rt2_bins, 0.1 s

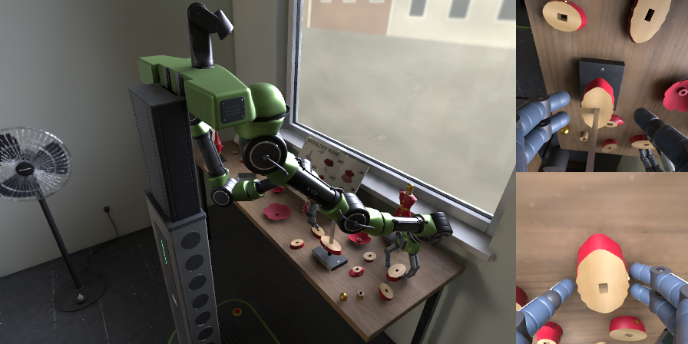R 558 -430 821, -31 -6 -95, 6 -100 4, 56, tips 0 -37 146, 12 37 147, -12 37 147. L 415 -162 944, -5 -31 -95, 100 -5 -3, 64, tips 0 41 145, 12 -41 147, -12 -41 147. Base. Camera -345 -856 1737, 48 73 -49, 83 -56 -2

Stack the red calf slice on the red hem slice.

0 128 128 128 128 128 128 174 128 127 128 128 129 128 128 129 128 128 128 128 128 128 128 125 128 128 128 128 128 128 128 128 128 128 128 128
